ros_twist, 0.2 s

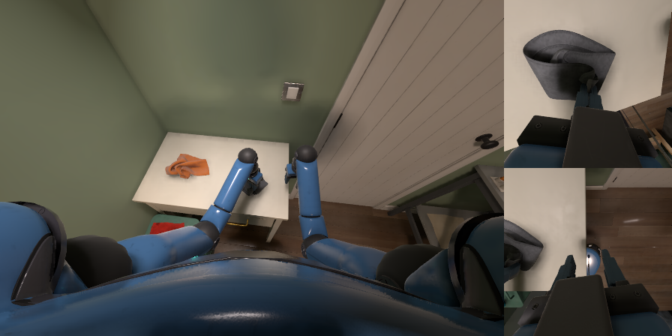R 483 -186 931, 6 0 -100, 8 -100 1, 51. L 462 2 892, -9 -11 -99, -60 -79 14, 5. Base. Head 1 58. Camera 99 2 1649, 53 1 -85, 2 -100 0

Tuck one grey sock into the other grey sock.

right_twist: {linear: {x: 0.000, y: 0.000, z: 0.000}, angular: {x: 0.00, y: 0.00, z: 0.00}}
right_gripper: {position: 0.042}
left_twist: {linear: {x: 0.000, y: 0.000, z: 0.000}, angular: {x: 0.00, y: 0.00, z: 0.00}}
left_gripper: {position: 0.045}
cmd_vel: {linear: {x: 0.000, y: 0.000}, angular: {z: 0.00}}
head: {pan: 0.00, tilt: 0.00}
